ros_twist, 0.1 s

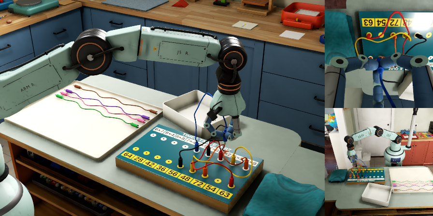R 391 -534 992, 1 1 -100, 49 87 1, 8, tips 0 -10 129, 12 5 131, -12 5 131. Base. Camera -552 -984 1669, 71 50 -49, 57 -82 -2

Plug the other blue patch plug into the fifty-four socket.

twist: {linear: {x: 0.001, y: -0.004, z: -0.016}, angular: {x: 0.00, y: 0.00, z: 0.00}}
gripper: {position: 0.000}
thumb: {thumb_x: 0.000, thumb_y: 0.000, thumb_z: 0.000}
index: {index_x: 0.000, index_y: 0.000, index_z: 0.000}
middle: {middle_x: 0.000, middle_y: 0.000, middle_z: 0.000}
cmd_vel: {linear: {x: 0.000, y: 0.000}, angular: {z: 0.00}}
